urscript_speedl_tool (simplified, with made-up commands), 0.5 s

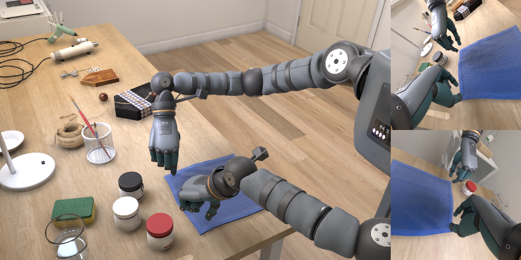R -60 652 738, 4 100 -1, 4 -1 -100, 9, tips 15 30 125, 15 64 126, 7 44 74, -10 40 66, -22 39 60. L 15 655 584, 0 100 0, 75 0 -66, 9, tips 15 -29 124, 15 -64 125, 6 -44 75, -10 -40 66, -22 -39 60. Camera 1457, 0 58 81, 100 0 0

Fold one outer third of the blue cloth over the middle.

right: speedl(in_tool([0.000, -0.001, 0.034, 0.02, -0.06, -0.11]), a=5)
right: rq_move(230)
right: set_thumb([0.000, 0.000, 0.000])
right: set_index([0.000, 0.000, 0.000])
right: set_middle([0.000, 0.000, 0.000])
right: set_ring([0.000, 0.000, 0.000])
right: set_little([0.000, 0.000, 0.000])
left: speedl(in_tool([-0.002, 0.000, 0.029, 0.00, -0.01, 0.06]), a=5)
left: rq_move(229)
left: set_thumb([0.000, 0.000, 0.000])
left: set_index([0.000, 0.000, 0.000])
left: set_middle([0.000, 0.000, 0.000])
left: set_ring([0.000, 0.000, 0.000])
left: set_little([0.000, 0.000, 0.000])
